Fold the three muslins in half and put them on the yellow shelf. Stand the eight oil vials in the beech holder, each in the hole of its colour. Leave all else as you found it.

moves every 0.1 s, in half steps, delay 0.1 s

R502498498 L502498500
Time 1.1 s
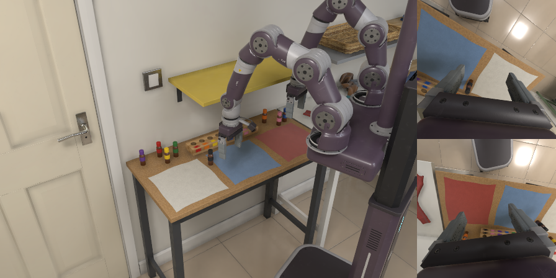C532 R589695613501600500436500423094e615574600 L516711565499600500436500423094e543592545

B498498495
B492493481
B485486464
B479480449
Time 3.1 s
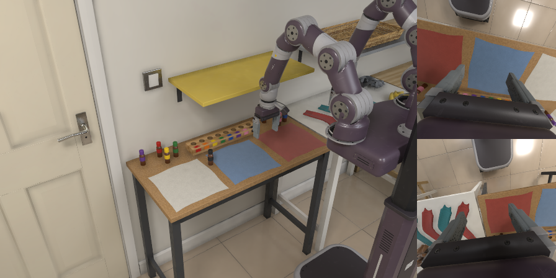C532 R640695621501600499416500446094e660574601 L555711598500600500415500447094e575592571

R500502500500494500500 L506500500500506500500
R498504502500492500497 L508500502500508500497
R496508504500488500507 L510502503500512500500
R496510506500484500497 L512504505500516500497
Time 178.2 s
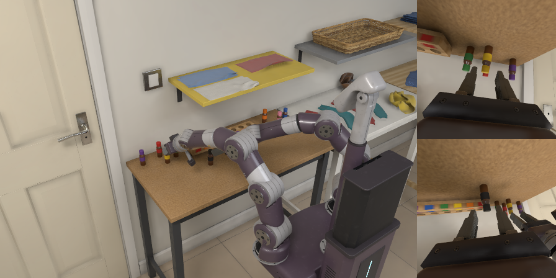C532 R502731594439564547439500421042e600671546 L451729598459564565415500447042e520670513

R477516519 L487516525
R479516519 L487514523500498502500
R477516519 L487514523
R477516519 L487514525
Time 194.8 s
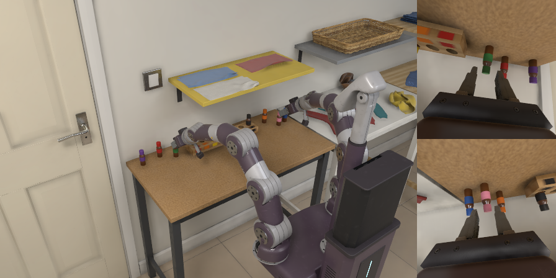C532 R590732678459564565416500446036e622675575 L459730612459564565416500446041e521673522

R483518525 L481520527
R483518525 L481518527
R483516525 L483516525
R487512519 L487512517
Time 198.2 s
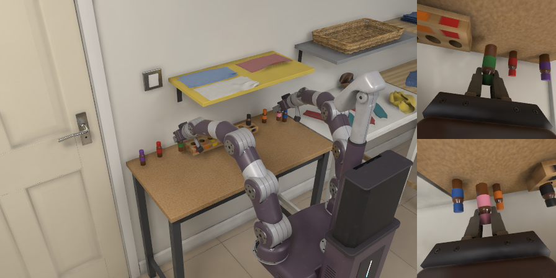C532 R582729683459564565415500447022e619675579 L464726618458564564416499446022e524673524

R467488476 L571492514
R465494478500500502500 L569498524
R465494478 L569496528
R467496476 L571496530
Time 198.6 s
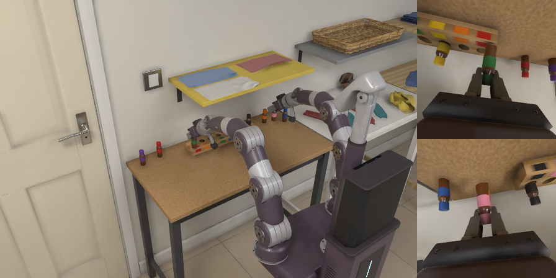C532 R574727678459564565415500447022e616673575 L479725623459565564416500446022e531671524

R467494476 L568498534
R469498478 L564498535
R469498480 L562498537502500500500
R469498482 L562498537
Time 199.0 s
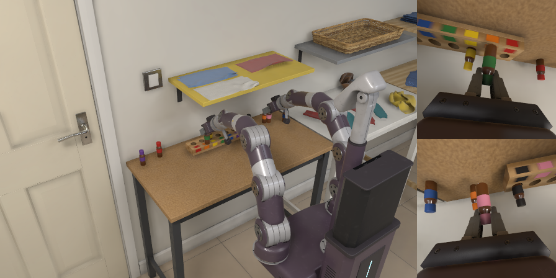C532 R567727674459564565415500447022e614672573 L493725630458564564416500446022e536672528

R469496482 L562498539
R471498482 L558498545
R471498482 L549498553
R473498485 L525498551
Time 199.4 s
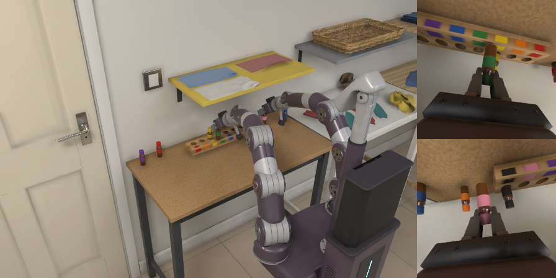C532 R560727671459564565415500447022e612671571 L506725641458565564416500446022e540677536

R479496487 L498498544
R485496489 L484498535
R490498493 L483500527
R494498496 L487504515
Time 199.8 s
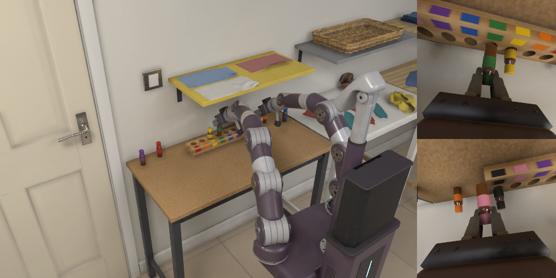C532 R557727669459564565415500447022e610671571 L504725649459565564416500446022e539684544

L492506508
hold
hold
hold
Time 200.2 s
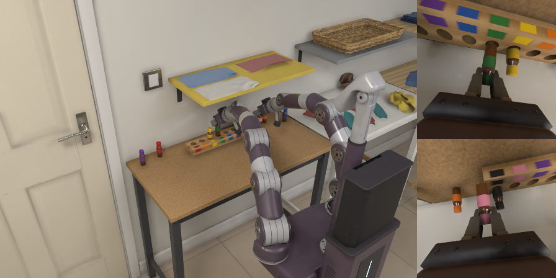C532 R557727669459564565415500447022e610671571 L503726650459564565416500446022e538685545

L500498496
hold
L500500496
L500502496
L500502496
L500504496
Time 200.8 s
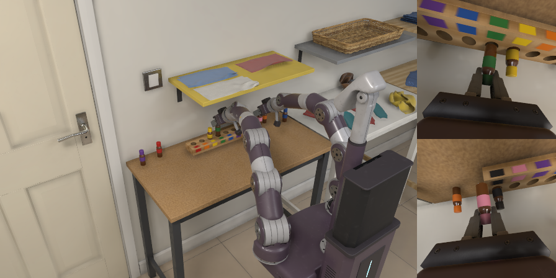C532 R557727669459564565415500447022e610671571 L503727650459564565416500446022e538685545

L500504498
L500504498
L500506498
L500506498
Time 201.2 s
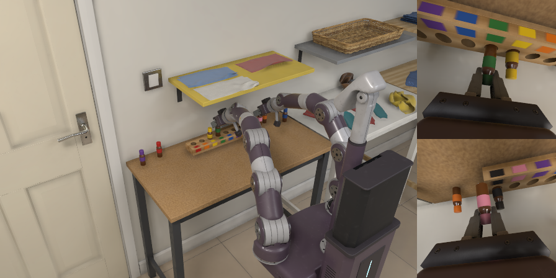C532 R557727669459564565415500447022e610671571 L503729650459564565416500446022e538685545

L500508498
L500508496
L500508496
L500506496
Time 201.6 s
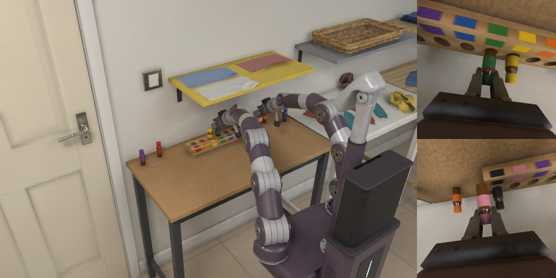C532 R557727669459564565415500447022e610671571 L503731650459564565416500446022e538686545

L500506498
L500504498
L500504498
L500502498
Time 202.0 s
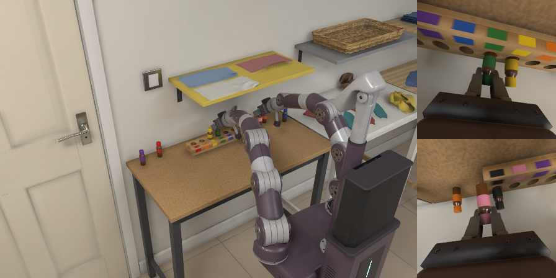C532 R557727669459564565415500447022e610671571 L503732650459564565416500446022e538686545

L500502498
L500502498
L500502496
L500504496
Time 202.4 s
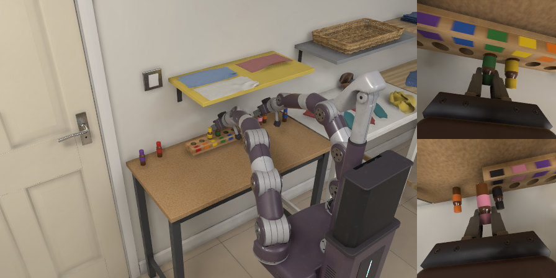C532 R557727669459564565415500447022e610671571 L503733650459564565416500446022e538686545

L500498498500500500500
hold
hold
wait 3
L500498498500500500515
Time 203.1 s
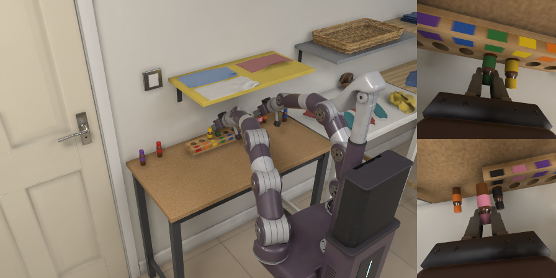C532 R557727669459564565415500447022e610671571 L503733650459564565416500446022e538686545

L500498496500500500507
L500498496500500500496
hold
L500498498500500500496
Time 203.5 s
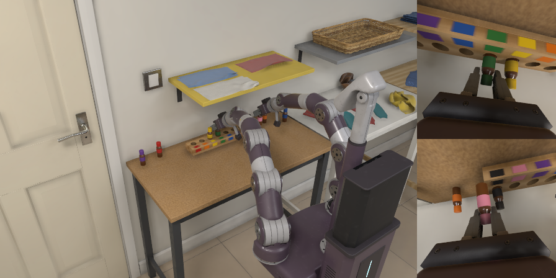C532 R557727669459564565415500447022e610671571 L503733650459564565416500446033e538686545

hold
hold
L502494494
L505490488
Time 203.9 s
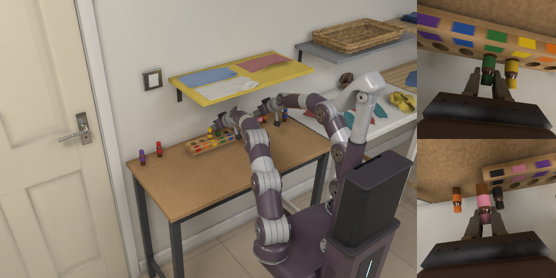C532 R557727669459564565415500447022e610671571 L503733650459564565416500446029e539686545

L511482479
L518474471
L522468467
L522470465
